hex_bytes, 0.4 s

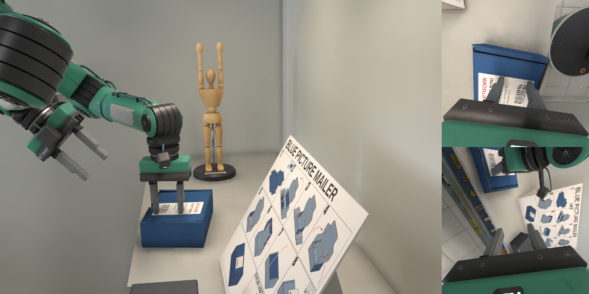R -265 274 954, 71 71 -5, 70 -71 -6, 50. L -136 424 1087, 1 100 0, -100 1 8, 46. Base. Camera 1266, -1 25 97, 100 3 0

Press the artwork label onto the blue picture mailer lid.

8028028058008008008B98047D377A8897FF7FD932800800800
